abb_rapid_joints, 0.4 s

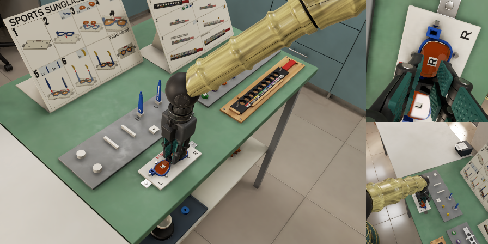R joints 145 25 11 109 -39 -44 128, 708 -306 28, 0 0 -100, -97 24 0, 21. Torso joints 528. Camera 446 314 802, 27 -67 -70, -88 -46 10
MoveAbsJ [144.5,24.7,10.5,108.6,-39.4,-43.8,128.4], vmax, fine, tool0;
g_MoveTo 20.9;
Set_torso [528.3];

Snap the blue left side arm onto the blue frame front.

MoveAbsJ [144.6,24.9,10.6,108.7,-39.6,-44.0,128.5], vmax, fine, tool0;
g_MoveTo 35.9;
